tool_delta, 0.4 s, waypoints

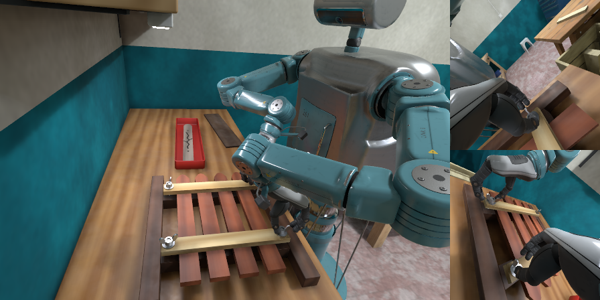R 130 429 632, 0 100 0, -72 0 -70, 26, tips 15 31 122, 21 73 125, 4 72 125. L 182 433 433, 0 100 0, -98 0 -19, 32, tips 19 -25 124, 21 -72 125, 4 -72 125. Base. Camera 520, 4 47 88, 100 -8 0

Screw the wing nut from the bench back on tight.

R516514504500500500496t502498501i500500500m500500500 L483490501500500500506t497506501i500500500m500500500 B500500500
